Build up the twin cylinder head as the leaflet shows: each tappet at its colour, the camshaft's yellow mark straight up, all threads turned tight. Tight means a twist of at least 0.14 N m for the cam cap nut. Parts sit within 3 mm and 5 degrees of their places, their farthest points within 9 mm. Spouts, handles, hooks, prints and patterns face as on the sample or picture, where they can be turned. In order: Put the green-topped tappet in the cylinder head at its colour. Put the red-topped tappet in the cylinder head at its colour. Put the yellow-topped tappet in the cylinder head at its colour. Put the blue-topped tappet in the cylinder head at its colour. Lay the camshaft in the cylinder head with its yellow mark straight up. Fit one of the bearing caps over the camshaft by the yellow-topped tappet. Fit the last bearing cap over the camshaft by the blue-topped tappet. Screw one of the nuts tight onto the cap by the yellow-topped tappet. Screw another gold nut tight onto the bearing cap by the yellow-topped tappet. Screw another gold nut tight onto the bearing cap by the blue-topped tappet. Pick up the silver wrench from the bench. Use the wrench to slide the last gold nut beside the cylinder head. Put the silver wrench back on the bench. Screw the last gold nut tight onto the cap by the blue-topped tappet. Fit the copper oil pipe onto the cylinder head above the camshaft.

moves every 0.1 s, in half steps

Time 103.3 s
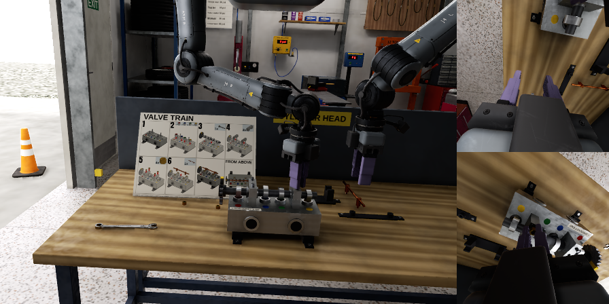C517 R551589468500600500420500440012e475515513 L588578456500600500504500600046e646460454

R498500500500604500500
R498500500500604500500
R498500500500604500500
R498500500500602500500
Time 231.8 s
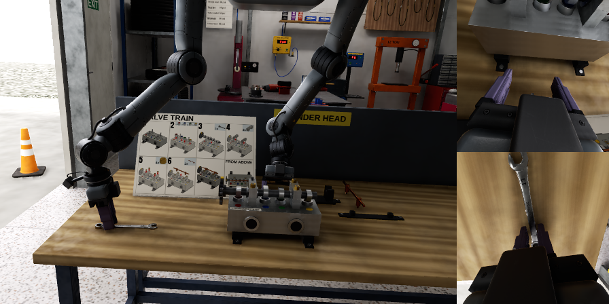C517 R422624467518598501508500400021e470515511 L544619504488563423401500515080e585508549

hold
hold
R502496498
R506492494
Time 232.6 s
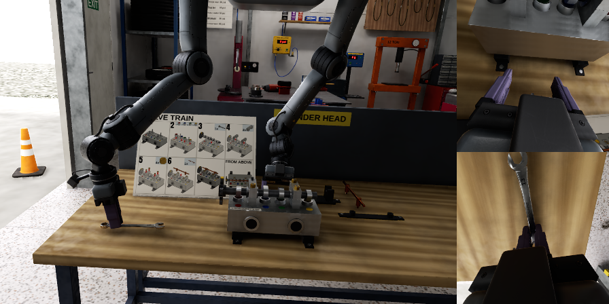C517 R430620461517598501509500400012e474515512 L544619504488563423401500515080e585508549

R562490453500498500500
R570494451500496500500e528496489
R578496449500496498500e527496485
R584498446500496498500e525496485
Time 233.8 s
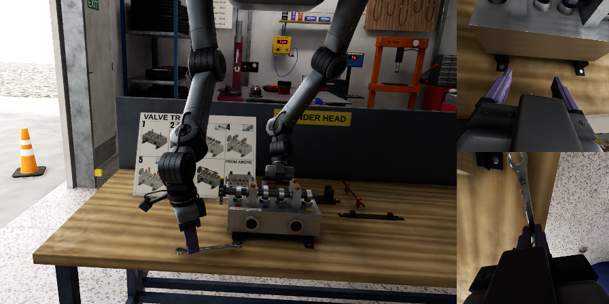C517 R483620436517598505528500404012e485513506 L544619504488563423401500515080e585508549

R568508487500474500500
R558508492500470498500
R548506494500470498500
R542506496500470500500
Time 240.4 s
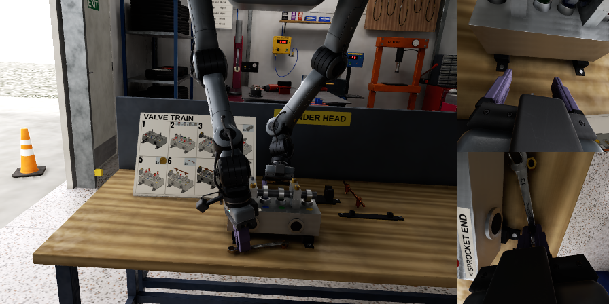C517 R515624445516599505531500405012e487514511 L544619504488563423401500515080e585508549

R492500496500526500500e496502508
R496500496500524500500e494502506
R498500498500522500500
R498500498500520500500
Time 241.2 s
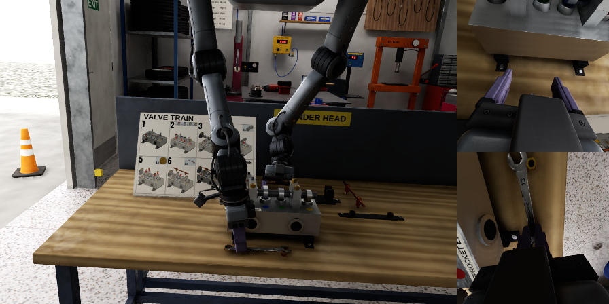C517 R514624444517599501505500400012e486514513 L544619504488563423401500515080e585508549

R500500500500500498500
hold
hold
hold
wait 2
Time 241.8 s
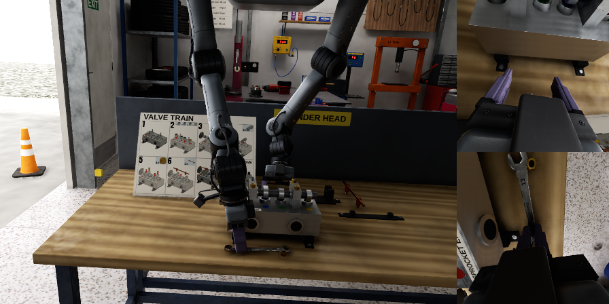C517 R514624444518598501505500400012e486514513 L544619504488563423401500515080e585508549

R500500500500498500500 L500490500
R500498500500496500500 L502478500
R498496500500494500500 L504464500
R492490500500494500500 L502450500e559490522
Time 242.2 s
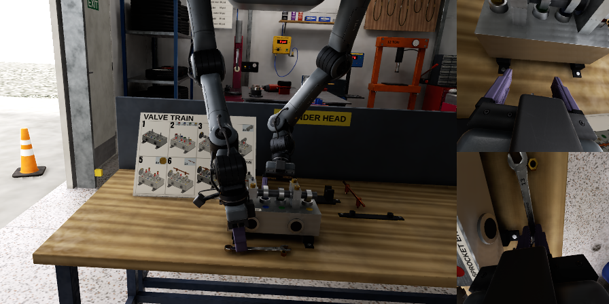C517 R513623444517598501508500400012e485514513 L544615504488563424401500515080e591507553

R478484499500494500500 L502440500e561488521
R462480498 L504438502e559484522
R438480499 L508436500502500500500
R416484502 L514436497504500498500
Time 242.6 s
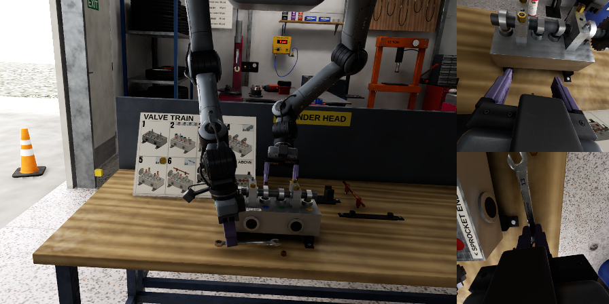C517 R505619444517599501511500401012e482515517 L546601504488564424401500515080e605503557

R400488504 L524434493508500498500
R394492505502502500500 L532430491514500499460
R394494508e479502513 L540428488518500499460
R395494515500502500500e481502513 L546432488520500497460
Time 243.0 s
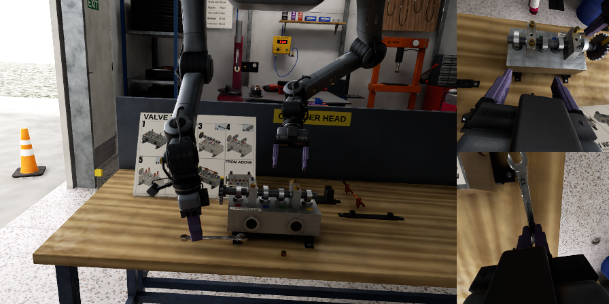C517 R482617445517598502510500400012e476516521 L552586502489572432401500515080e622497560

R397498524e479500515 L552444498524498497500
R397500528e476500511 L560460507526496497500
R397502530e474500507 L571482519530496497467
R399502532500502500500 L577500529534494497500
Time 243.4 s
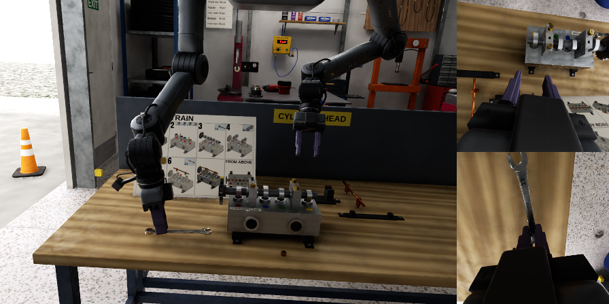C517 R459617451517598502509500400012e471516523 L566577504492585448401499513040e638488559

R405504536 L581506533534494497500
R408506540 L582508535534494497500e574456461
R412510542 L582510537534494497500
R416510540 L582514537532494497500
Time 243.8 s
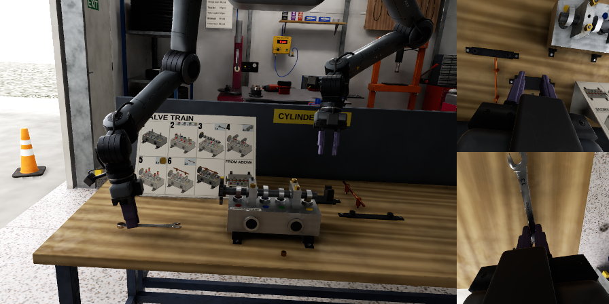C517 R438618460518598501508500400012e463515524 L584578512496596472400498508032e654478551

R426512537 L576524543528494497500
R437516531 L572530545526492497500
R455518522e476496491 L570536545524492497500
R472518511 L568538545520494499500
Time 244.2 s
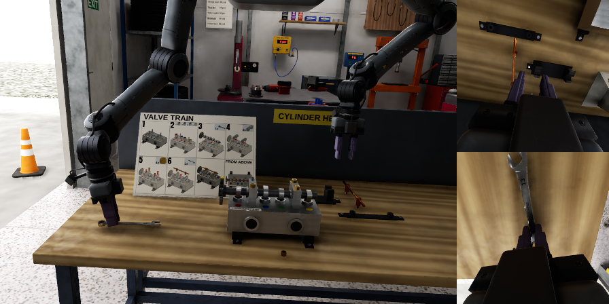C517 R424622467518598501508500400012e455514522 L600585522500600491400500503032e664469542

R490514504 L560538539516496499500
R494508502 L547540534512498499500
R498504502 L533540525506498500500
L525536519
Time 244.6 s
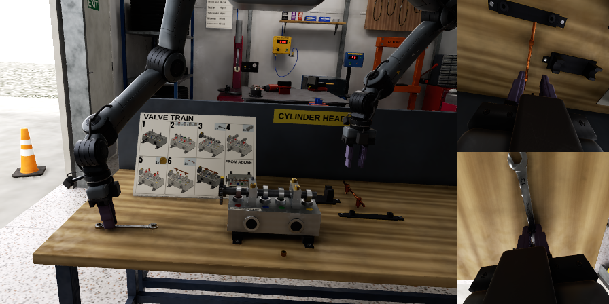C517 R422624467517598501508500400012e453514521 L612594529500600500400500501032e666467540

L514528511
L508516506
L504506502
hold
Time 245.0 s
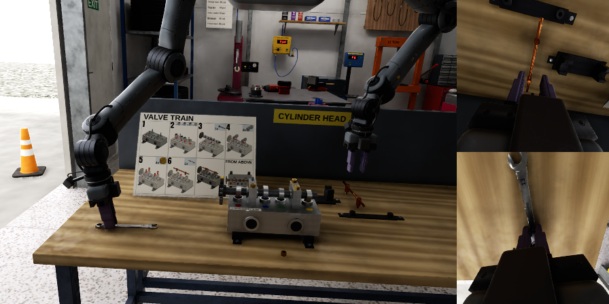C517 R423624467517598502508500400012e453514521 L614598531500600500400500500032e665469541

L500500500
hold
R500500500500500500520
hold
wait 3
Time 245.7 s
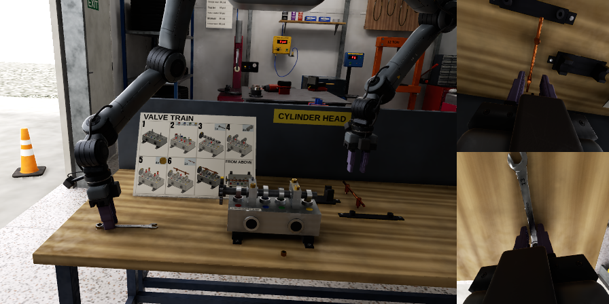C517 R423624467518598502508500400020e453514521 L614598531500600500400500500032e665469541

hold
hold
R498494500
R498486500
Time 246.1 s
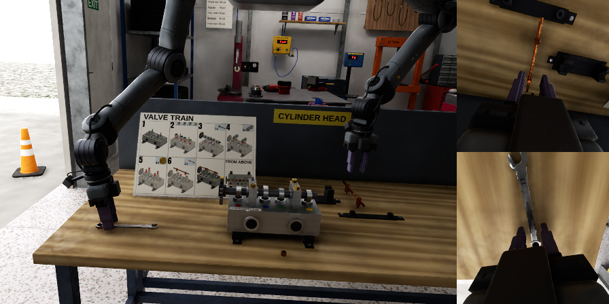C517 R422623467518598502508500400032e453514521 L614598531500600500400500500032e665469541

R506472498498494502500
R520460495498486502500
R544456490496472500500
R567456483492458500500
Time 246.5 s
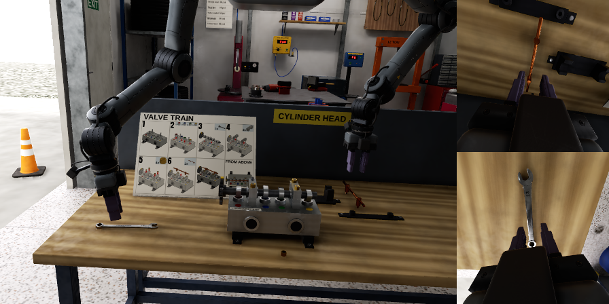C517 R429614466516599501524497403032e458515527 L614598531500600500400500500032e665469541

R587462480492448502500e530500537 L500500500
R599470478492442504500e522498535
R603478476490438502500e503496530
R603482476490436502500e489496520
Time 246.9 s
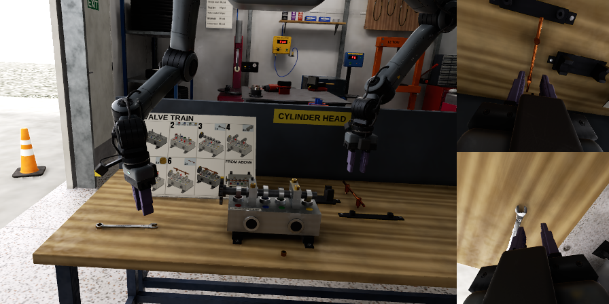C517 R451608461513599501565493424032e462514535 L614598531500600500400500500032e665469541

R605486478492436502500e482496509
R607488477492436502500e478496495
R607492475492436502500e475498481
R605494476494436502500e477502467
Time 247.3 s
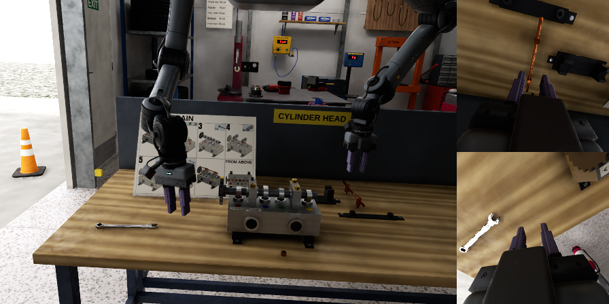C517 R475606455509600501593492465032e457513534 L614598531500600500400500500032e665469541

R605496476494434502500e482504455
R607498477494434502500e492504444
R607502477494436504500e501504434
R607504477496436504500
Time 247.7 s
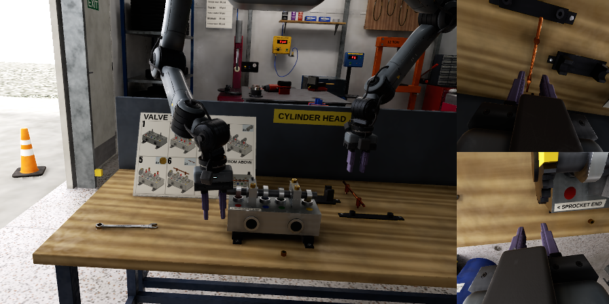C517 R498606450505600501599495515032e454514521 L614598531500600500400500500032e665469541

R607506477496436502500
R607510477496436502500
R605516478498436502500
R605520478498436504500e568488415
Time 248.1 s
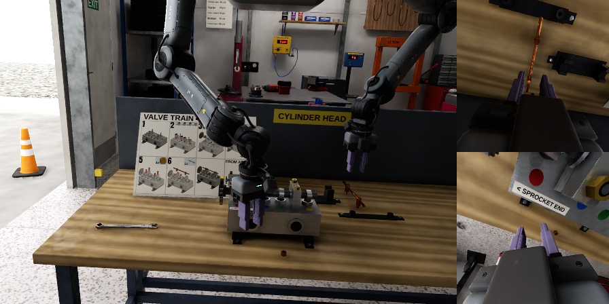C517 R522609445502600500580498560032e462514502 L614598531500600500400500500032e665469541

R599530480498440504500e583482420
R589540484500448502500e591472420
R563540485500462500500e587466430
R538536490500476500500e576466449
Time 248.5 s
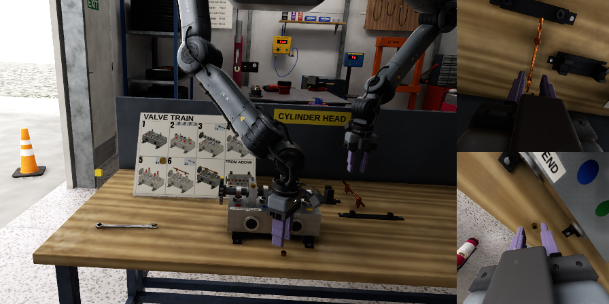C517 R539617441500600500554500584032e482508484 L614598531501600500400501500032e665469541

R516526497500488502500e551476470
R504512500e523488487
R498504500500500500500
R498502500
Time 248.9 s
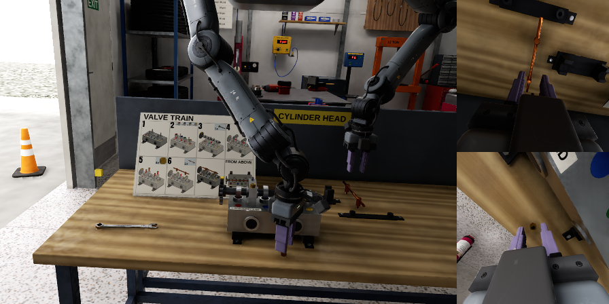C517 R540620441500600500551500586032e489504480 L614598531500600500400500500032e665469541

hold
hold
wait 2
R500500502
R500502502
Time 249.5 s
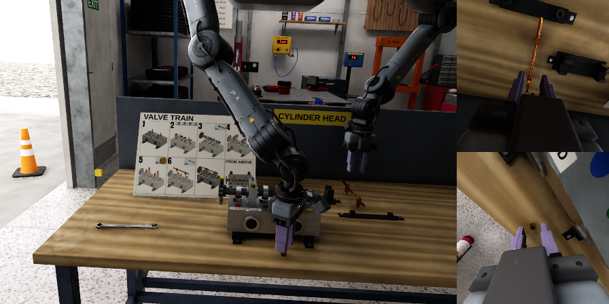C517 R540620441500600500551500586032e489504480 L614598531500600500400500500032e665469541

hold
R500500500
hold
hold
R500504500e496506500 L500504500
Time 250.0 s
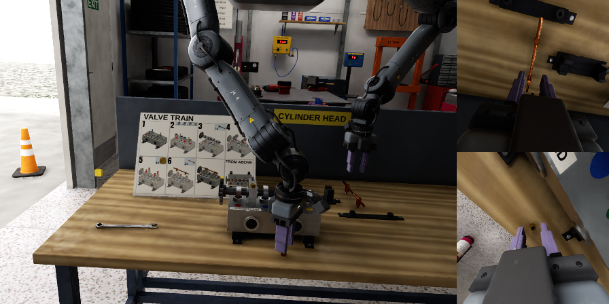C517 R540620441500600500551500586032e489504480 L614598531500600500400500500032e665469541

R500514500e496516500 L500514500e502516496
R500524500e498524500 L500524500e502524498
R500522500e498522500 L500522500e500522500
R500512500e498512500 L500512500
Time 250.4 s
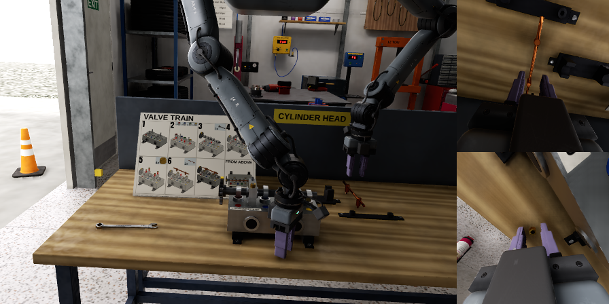C517 R540624441500600500551500586032e489508480 L614602531500600500400500500032e665473541

Re498502500 L500502500
hold
hold
R500500500
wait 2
R500500498
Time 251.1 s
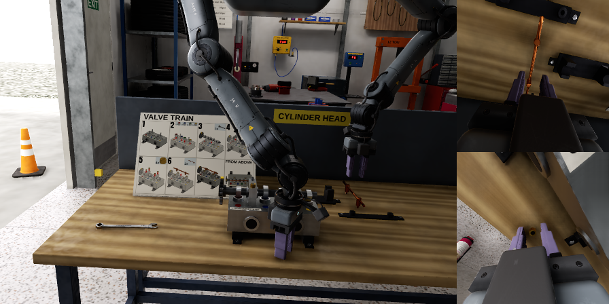C517 R540624441500600500551500586032e489509480 L614602531500600500400500500032e665473541

hold
R502500498500500500468
hold
hold
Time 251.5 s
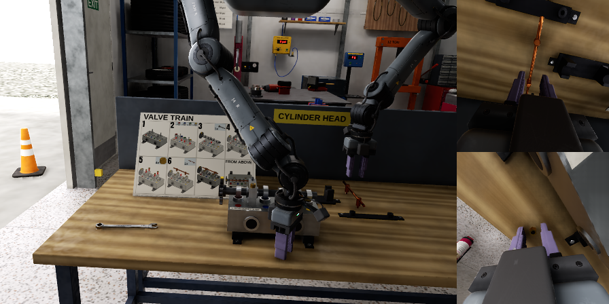C517 R540624441500600500551500586032e489509480 L614602531500600500400500500032e665473541

hold
hold
hold
R500498500
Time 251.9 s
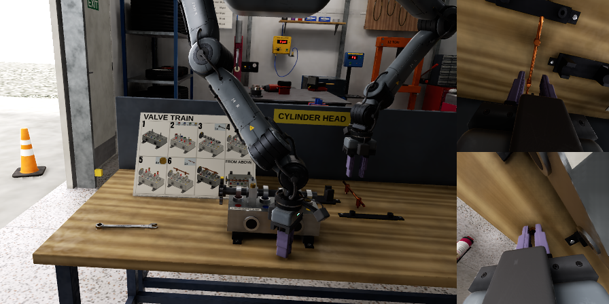C517 R540624441500600500551500586012e489509480 L614602531500600500400500500032e665473541

R500492500
R500480502500498500500
R496458506500492500500
R492436510500486500500
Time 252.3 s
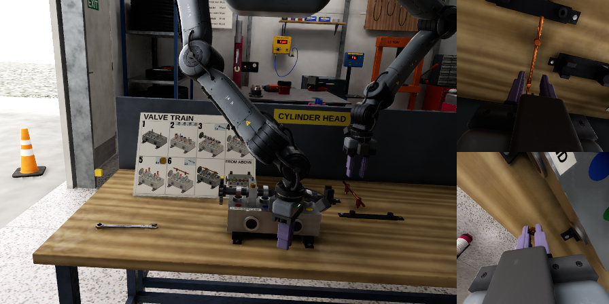C517 R540617442500600500547500588012e483510481 L614602531500600500400500500032e665473541

R489418520500474500500
R485406531502460500500e437512523
R478406543502446500500
R472414551500434500500
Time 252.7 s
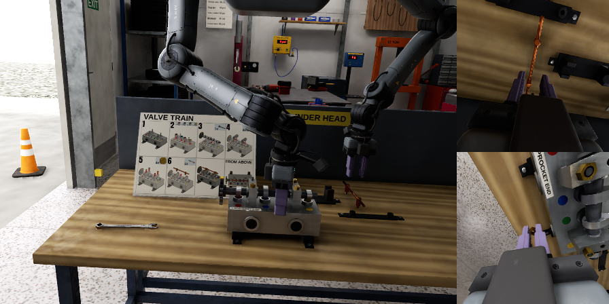C517 R536597450501600499515500599012e469513485 L614602531500600500400500500032e665473541

R474436547500438502500
R480458541502446502500
R484466539502450502500
R484466539500448500500e474480459
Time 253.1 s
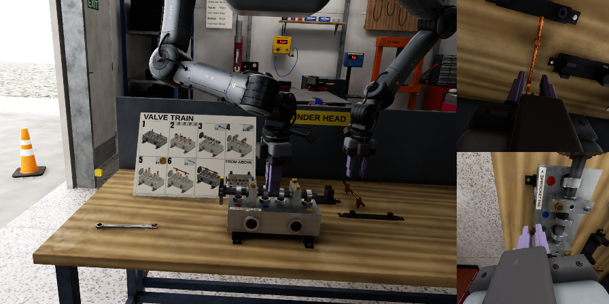C517 R532587459501600499473501596012e463514487 L614602531500600500400500500032e665473541

R478466553500430500500e454452416
R465468568502410502500e452436406
R459482578502404502500e462432414
R461498578502406502500e479432419
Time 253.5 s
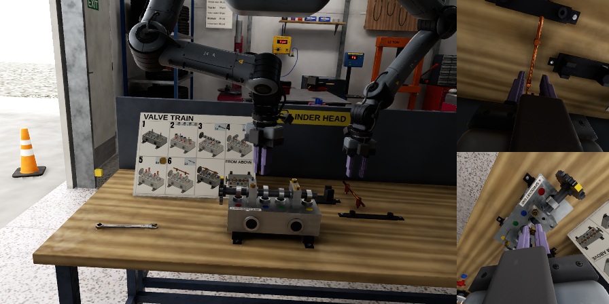C517 R525581474501600499419501559012e453501469 L614602531500600500400500500032e665473541

R469514561502426502500e497444436
R478524541502448502500e508460456
R489522522502472500500e511474472
R496512506502490500500e507484484
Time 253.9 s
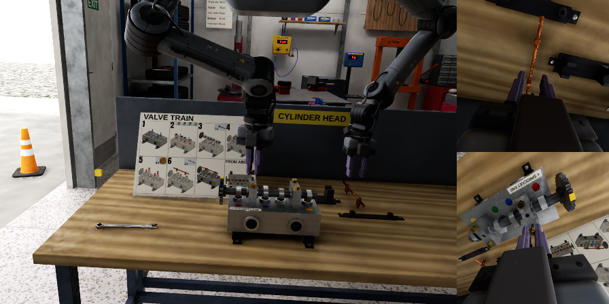C517 R521586482500600500404500530012e454492458 L614602531500600500400500500032e665473541

R500504500e506492492
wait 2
L500500500
hold
R500502500
